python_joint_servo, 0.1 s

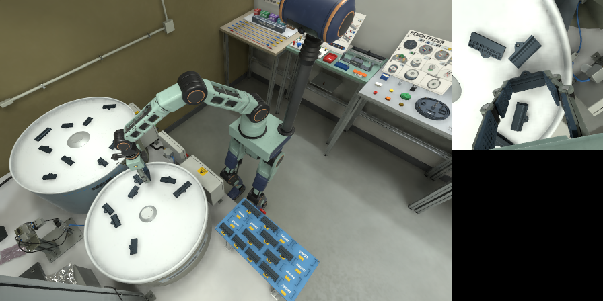R joints 18 46 -9 79 8 56 0, 570 -234 46, 0 0 -100, -47 -88 0, 62. Torso joints 424. Base. Camera 657 446 1011, -40 -41 -82, -70 72 -3
arm.servo_j([0.306, 0.794, -0.159, 1.382, 0.133, 0.972, -0.006])
arm.gripper.move(0.062)
torso.move(0.424)
base.move(0.000, 0.000, 0.000)

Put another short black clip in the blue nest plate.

arm.servo_j([0.266, 0.723, -0.153, 1.458, 0.121, 0.975, 0.002])
arm.gripper.move(0.057)
